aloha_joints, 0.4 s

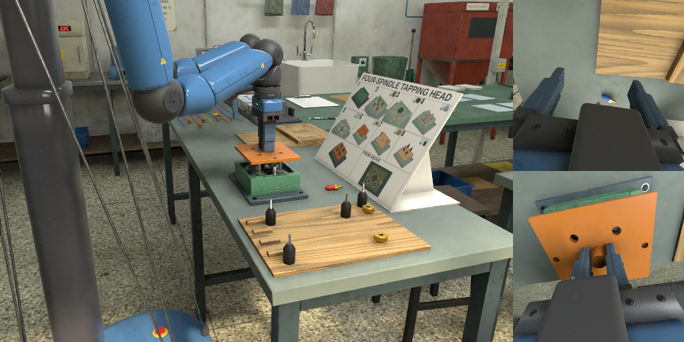R joints -34 4 104 0 -108 29, 392 -7 114, 0 0 -100, 8 -100 0, 23. L joints 22 5 103 0 -108 67, 432 361 115, 0 0 -100, 100 -2 0, 94. Torso joints 770. Base. Camera 126 -1030 415, 22 92 -33, 97 -23 0
[0.391, 0.084, 1.802, -0.002, -1.888, 1.161, 1.00, -0.589, 0.068, 1.819, 0.002, -1.887, 0.508, 0.25, 0.770, 0.000, 0.000, 0.000]

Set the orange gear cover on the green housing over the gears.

[0.391, 0.084, 1.803, -0.002, -1.888, 1.161, 1.00, -0.589, 0.064, 1.803, 0.001, -1.866, 0.508, 0.00, 0.770, 0.000, 0.000, 0.000]
